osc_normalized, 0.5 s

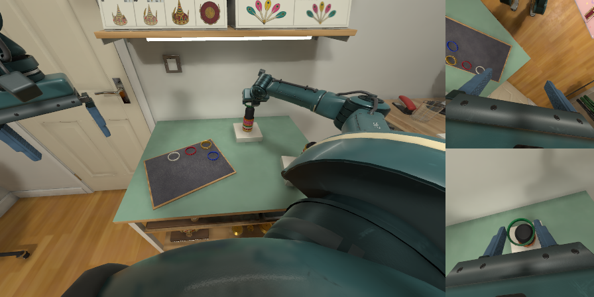R 568 -605 1011, 61 -43 -67, -58 -82 -1, 58. L 478 49 1150, 0 0 -100, 0 100 0, 110. Base. Head -38 43. Camera 94 -51 1353, 57 -45 -68, -62 -79 0

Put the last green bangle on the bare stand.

[-0.004, -0.016, -0.054, 0.000, 0.000, 0.000, 0.02, 0.000, 0.000, 0.000, 0.000, 0.000, 0.000, -1.00, 0.000, 0.000, 0.000, 0.000, 0.000]
